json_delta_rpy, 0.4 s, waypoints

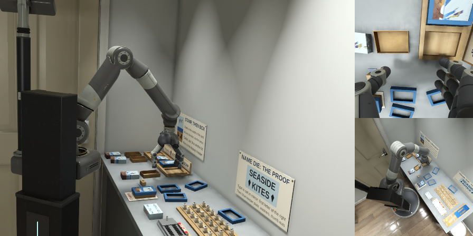R 442 -317 86, -1 1 -100, 66 -75 -1, 109, tips 0 -67 176, 30 65 178, 0 65 178, -30 65 178. Base. Camera -1189 -888 658, 94 30 -18, 32 -94 7

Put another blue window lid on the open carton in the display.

{"arm": {"position": {"x": -133.1, "y": -69.8, "z": -30.6}, "rotation": {"roll": -1.5, "pitch": -1.2, "yaw": -0.7}, "grip": 0.72, "thumb": {"thumb_x": 0.0, "thumb_y": 0.0, "thumb_z": -0.1}, "index": {"index_x": 0.0, "index_y": -0.2, "index_z": -0.1}, "middle": {"middle_x": 0.0, "middle_y": 0.5, "middle_z": -0.1}, "ring": {"ring_x": 0.0, "ring_y": 0.2, "ring_z": 0.0}}}
